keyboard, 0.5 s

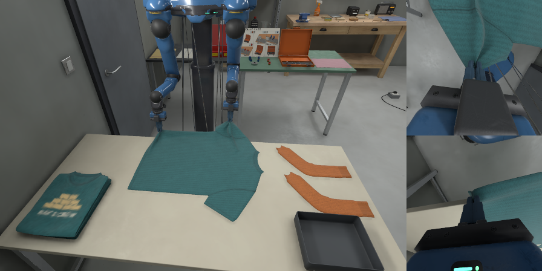R -307 865 1175, -2 99 -15, 99 0 -11, 4. L 155 834 1228, -2 99 -17, -99 0 11, 6. Base. Camera 907, -2 62 79, 100 3 0

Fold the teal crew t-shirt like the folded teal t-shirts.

R> a2 r19 s14 i5 x1 L> a5 r49 s37 i5 l1
